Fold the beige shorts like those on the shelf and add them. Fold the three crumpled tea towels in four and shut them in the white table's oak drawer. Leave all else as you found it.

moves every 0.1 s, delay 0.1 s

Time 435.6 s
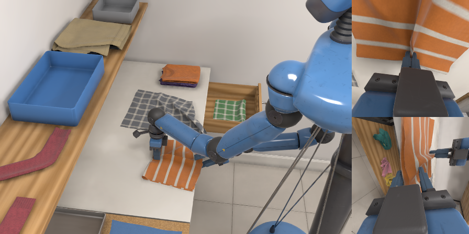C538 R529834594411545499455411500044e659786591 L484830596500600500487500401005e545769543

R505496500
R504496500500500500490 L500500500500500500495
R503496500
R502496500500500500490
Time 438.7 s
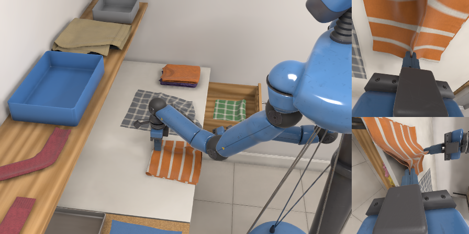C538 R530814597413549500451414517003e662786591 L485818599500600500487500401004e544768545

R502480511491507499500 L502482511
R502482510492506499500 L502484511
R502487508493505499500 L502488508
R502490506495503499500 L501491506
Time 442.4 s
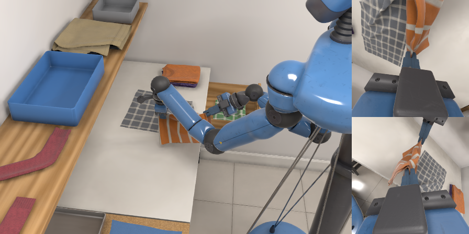C538 R535785618415553502465440572003e655786591 L490792621504594534488534407004e542764549

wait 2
R500500499 L500500500502500500500
R500501498501499500500 L500500499505500499500
R500502497502498500500 L500502498508500499500
R500502496503498500500 L501503498510500499500
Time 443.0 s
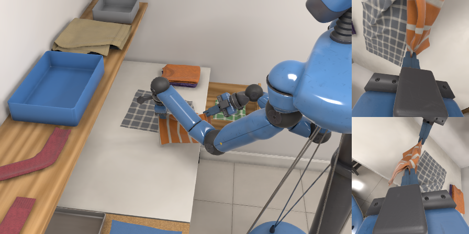C538 R535786617415553502464440571003e655786591 L490792621505593537488537408004e542765548

R500503495503498500500 L500502498512500499500
R500503495503498500500 L500502498514500498500
R499503495504498500500 L500503498514500498500
R499504494504498500500 L500502498513500499500
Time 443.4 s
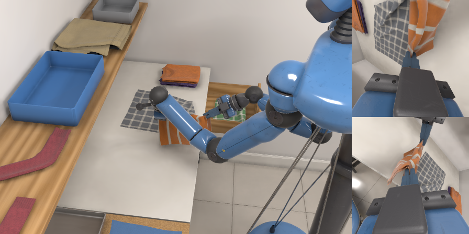C538 R535787615415553502462436566003e656786591 L490793620507583555489555417004e545771540

R500504495503498500500 L500502497513500498500
R500503495503498500500 L500503497514500498500
R500503495503498500500 L499502497513500499500
R500503495503498500500 L500501498511500499500
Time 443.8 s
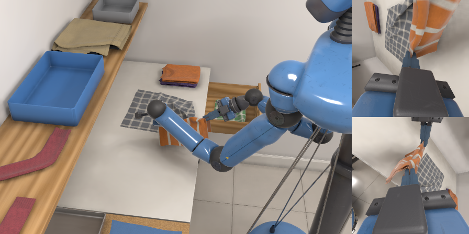C538 R535789613415553502460433562003e657786591 L490794619509572568490569428004e548774535

R500502497502498500500 L500501498509500499500
R500501498502499500500 L500501499507500499500
hold
R500500500
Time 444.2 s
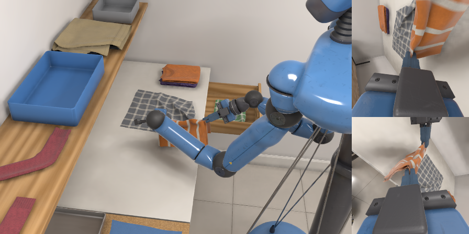C538 R535790612415553502458431559003e657786591 L490795618510562578492578438004e550776531

hold
hold
hold
hold
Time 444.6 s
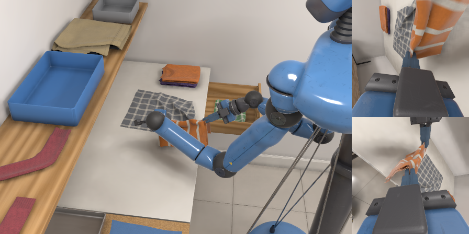C538 R535790612415553502458431559003e657786591 L490795618510562578492579439004e550776531

hold
hold
hold
hold
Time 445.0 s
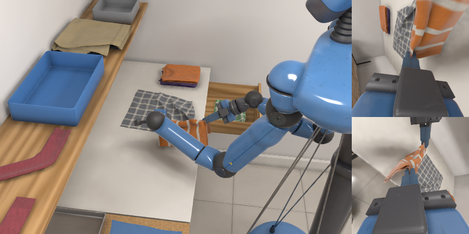C538 R535790612415553502458431559003e657786591 L490795618511562578492579439004e550776531

hold
hold
hold
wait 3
R500503497501499500500 L500503497503499500500
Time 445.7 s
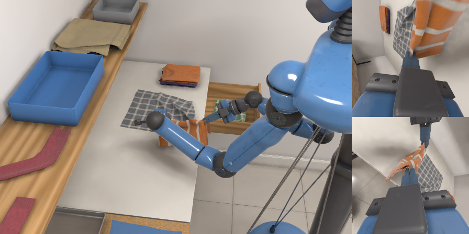C538 R535790612415553502458431559003e657786591 L490795618511562578492579439004e550776531

R500507493502499501500 L499506494505499499500
R499510489503498501500 L499508491508500499500
R498512484505497501500 L498509487509500499500
R498512480506495502500 L498508482
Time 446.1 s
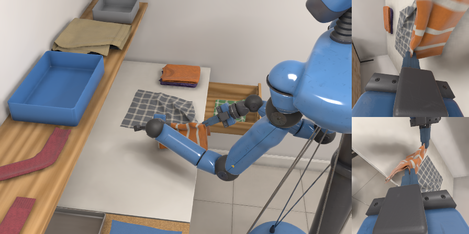C538 R534793608415552502458428555003e659786591 L490798615511555583493584446004e552778528

R498510477507494502500 L498506479
R498509476508494501500 L498506478499501500500
R498509476508494501500 L497505477498500501500
R498510476508494501500 L497507477497499501500
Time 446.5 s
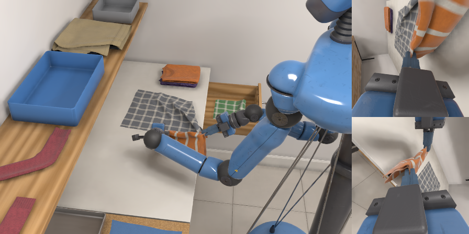C538 R533799597413550501455421541003e662786591 L488801604511554584493584447004e554780523

R498511477508495502500 L498509478495499500500
R498511479508495502500 L498509480495500500500
R498511481507495502500 L499509483495500501500
R499509486505496502500 L499508487496499501500
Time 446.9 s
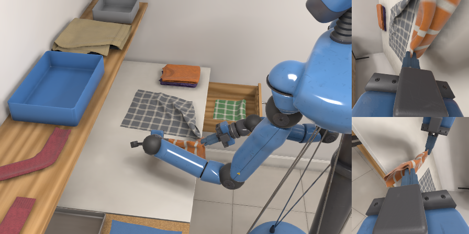C538 R531804587412547500454416528003e663786592 L487805596509559580493580441004e556781520

R500507490504497501500 L500506491497499500500
L500503495
R500500498
hold
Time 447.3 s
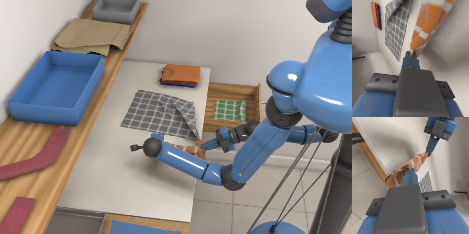C538 R531805585412547499454414524003e663786592 L487807593509562578493579439004e556781519

hold
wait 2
R500502497501499500500 L500501497499500500500
R500505494503498500500 L500504494498500500500
R499509491504497501500 L499508491497500500500
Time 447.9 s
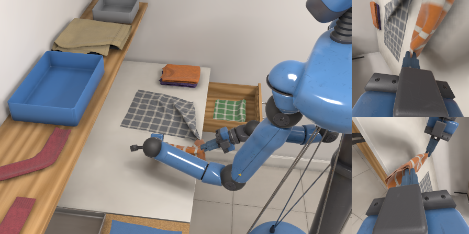C538 R531807583412547499454414522003e663786593 L487808592509563577493578438004e556781519

R499512488505497501500 L498511489496499501500
R499515486506496501500 L498513487495499501500
R499516486507496501500 L499515487495499500500
R499517488507496501500 L499516489495499500500
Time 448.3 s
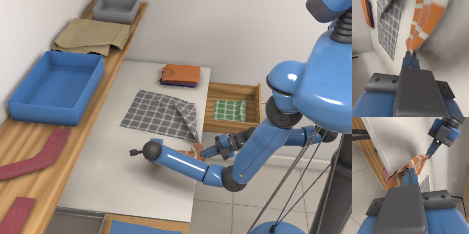C538 R531812579411546498455412513003e662786593 L486813587507567574493574433004e557781518

R499517489506496500500 L499517490495499501500
R500518490504497500500 L499518490495499501500
R500519492503498500500 L499519491495499500500
R500519493503498500500 L499518493496499500500
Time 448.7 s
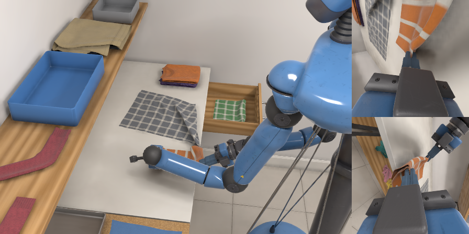C538 R530820574411545497454411504003e661786593 L486820583506573569493569428004e558782518

R499517494503498500500 L500517495496500500500
R500513496502499500500 L500514496496500500500
R500509497502499500500 L499509497
R500505499 L500505499499499501500
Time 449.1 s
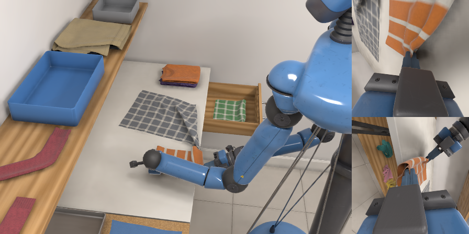C538 R530827572411545497455411499003e659786593 L485827581506576565494565424004e558782518

hold
R501500500
hold
hold
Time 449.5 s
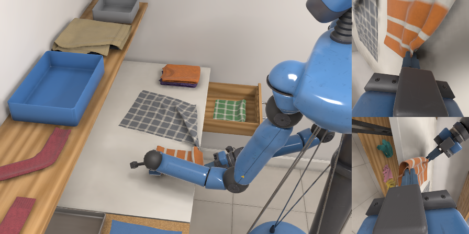C538 R530827572411545497455411499003e659786593 L485828581505576564494564424004e559782517

hold
R498500499 L498500498
R497499497 L497500497
R495498495 L495500496500499500500
R494498494 L494500494500498500500
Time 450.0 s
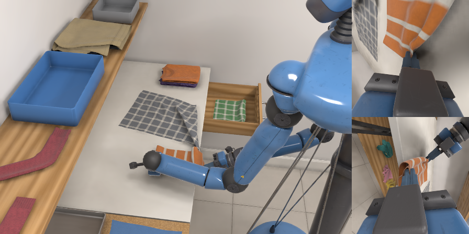C538 R529827571411545497455411499003e658786593 L485828580505576564494565424004e558782517

R493499494 L493500494
R493499494 L493500494500499500500
R495498495 L495500495499498500500
R496498496 L496500497
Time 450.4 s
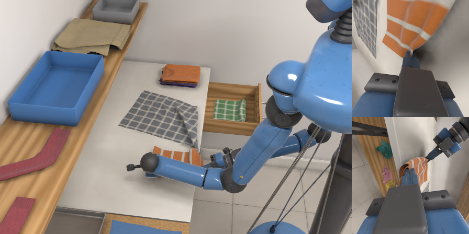C538 R526827568411545497455411499003e654786592 L481828577503576564496564424004e557781517

hold
L499500499500500500500
hold
hold
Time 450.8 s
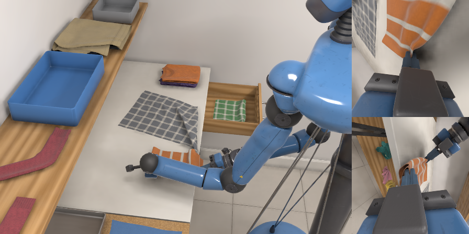C538 R525826568411545497455411499003e654786592 L481828576503577564496564424004e556781517

R500500500500500500510 L500499500500500500512
hold
hold
hold
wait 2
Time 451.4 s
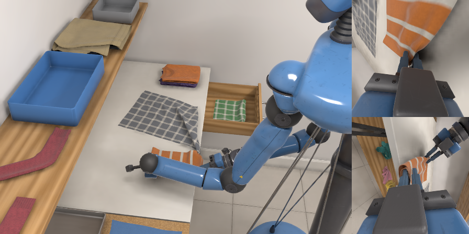C538 R525826568411545497455411499013e654786592 L481828576503576564496564424016e556781517

hold
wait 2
R505500500 L500498498
R511499500500499499500 L500495494
R516498500500498498500 L500492491
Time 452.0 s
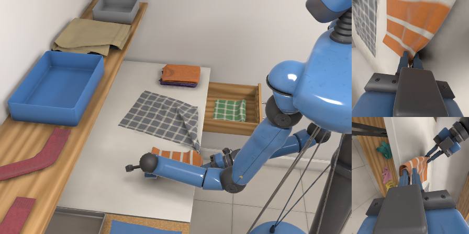C538 R527827568411546497454411499013e654786592 L481827576503577564496564424016e556781517

R519497501500498498500 L500489489
R521496502500497497500 L500486490
R519496503500497496503 L500485492499498500505
R516496505501498495500 L500484494496495499500
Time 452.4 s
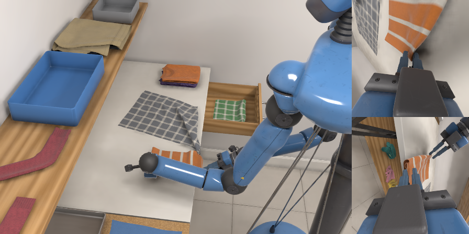C538 R535825568413550494451413497013e662786594 L480822572502577564497564423016e557782515

R515495507501498494504 L501484496493492499509
R514494509501498493500 L501483497492490499500
R512494511501498493504 L502483497492490499509
R510494512501498494500 L502482498492490499500
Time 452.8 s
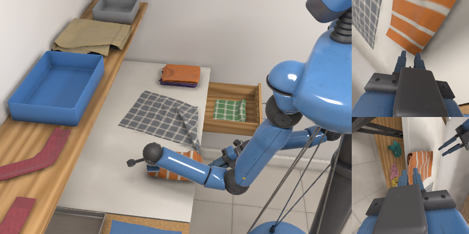C538 R542823571419558492443418494019e667785595 L481815570496583556508556418029e559782516

R508494512500498495500 L503483498493491499500
R505495510500499496500 L502487498495494500500
R503496507501499497500 L501491499496496500500
hold
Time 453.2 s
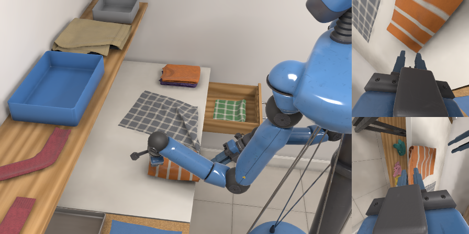C538 R545821576424564490437423492019e669785594 L482808569490588546518547414029e560782517

R500499501 L500498500
hold
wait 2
R500496500e499497500 L500497500e500497500
R500490500e499491500 L500491500e500491500
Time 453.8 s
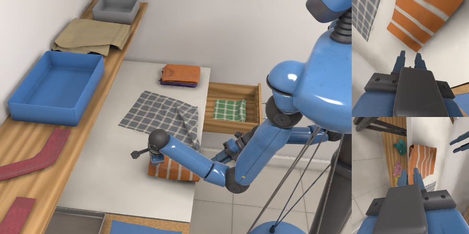C538 R545820577424564490437423491019e669785594 L482807569490588546519547414029e559782517

R500484500e499484500 L500484500e500484500
R500479500e499480500 L500478500e499480500
R500474500e499479500 L500474500e498479500
R500475500e499480500 L500475500e499479500
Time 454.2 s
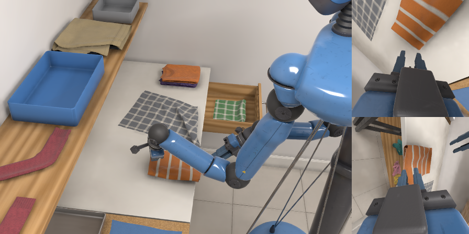C538 R545812577424564490437423491019e669779594 L482800569490588546519547414029e559776517

R500478500e500480500 L500478500e500480500
R500480500e500480500 L500480500e500480500
R500482500e500480500 L500481500e501480500
R500481500e500480500 L500481500e501480500
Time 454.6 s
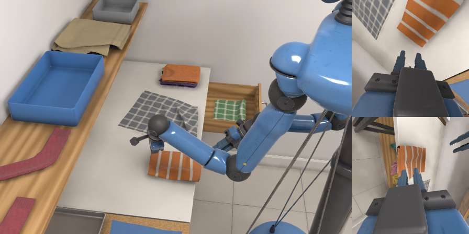C538 R545802577424564490437423491019e669768594 L482789569490588546519547414029e559765518

R500480500e500480500 L501480500e501480500
R500479500e500480500 L501479500e500480500
R500480500e500480500 L500480500e500480500
R500480500e500480500 L500480500e500480500
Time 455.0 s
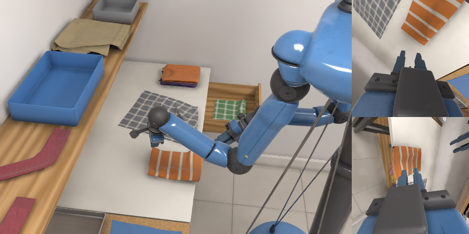C538 R545794577424564490437423491019e669761594 L482781569490588546519547414029e559758518

R500480500e500480500 L500480500e500480500
R500480500e500480500 L500480500e500480500
R500483500e500480500 L500483500e501480500
R500488500e500481500 L500488500e502482499
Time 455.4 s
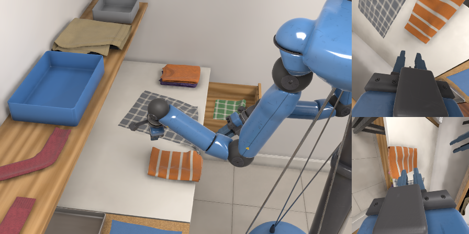C538 R545785577424564490437423491019e669752594 L482772569490588546519547414029e559749518

hold
R501499500
hold
hold
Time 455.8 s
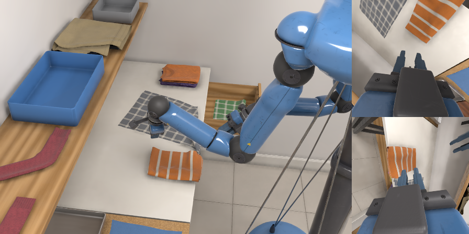C538 R545783577424564490437423491019e669748594 L482771569490588546519547414029e559745517

hold
R503500506499502498503 L503501502499498499503
R506500514499504496506 L507504505498497499506
R509501523500506493500 L512508509497496498500
R512502529500508491509 L516511512496494498509
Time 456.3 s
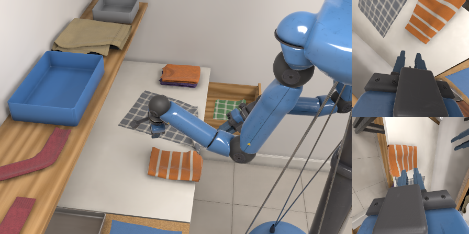C538 R546783580425566491434425494020e670748593 L483771570489589544521546414029e560745518

R513501534499510490500 L518513514495493497500
R514502536499511489503 L519514515495493497503
R514502536500511489500 L519514515495493497500
R514502536500511489504 L519514514495493497504
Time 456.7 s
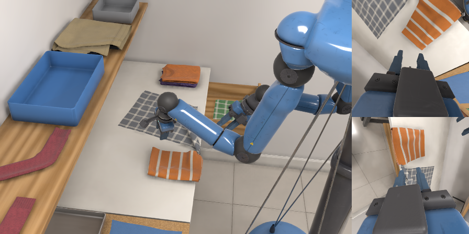C538 R553784596437578501422437506032e669748591 L492778576489593536533537413041e566746519

R513501536499511489500 L519514514495492497500
R512501536499511489504 L520514515495492496503
R513502535500511489500 L520514515495493496500
R512502534499511489505 L519514515495493497504
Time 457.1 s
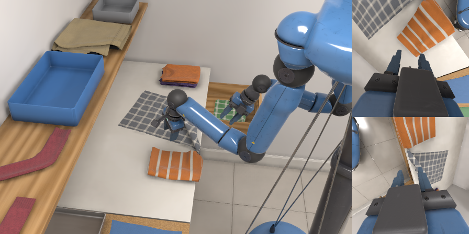C538 R558785609450586508416449519040e665748589 L499784582490595528543530415048e569747520

R512503534497511489500 L520514515495493497500
R511505533496511489505 L520514515495493497503
R511508532496511490500 L519514515494492497500
R511511531495511490505 L519514515494492496504
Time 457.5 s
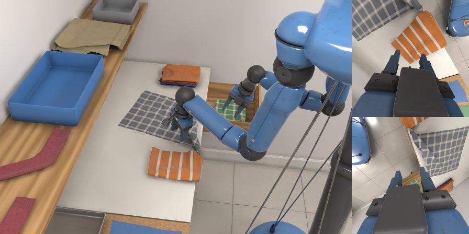C538 R564787626468594511413466537050e655749591 L509791589492598518555520419055e570746524

R511515531495511490500 L520513515495493496500
R511517530495511490505 L520513515495493497503
R510519529495511490500 L520514515495493497500
R510520529495510491504 L520514515495493497503
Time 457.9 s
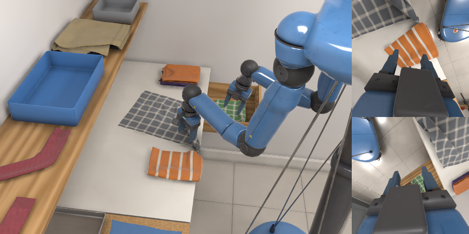C538 R569794640484598507417483553060e646748596 L518797596495599509565510424062e570745529

R509519528496510491500 L519513514495493497500
R508518525496509492500 L518511513496494497500
R505515519497507494500 L513508510497495498500
R504510512498505496500 L509506506498496498500
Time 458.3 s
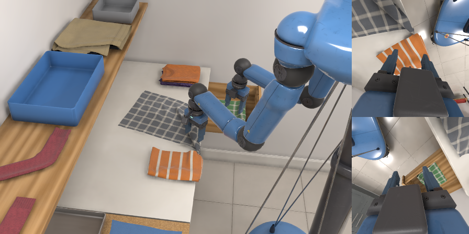C538 R573801650496600502424496564064e640747602 L525802601498600502572503430065e570744533

R502504506 L505503503
R501501501500501499503
hold
R500499499
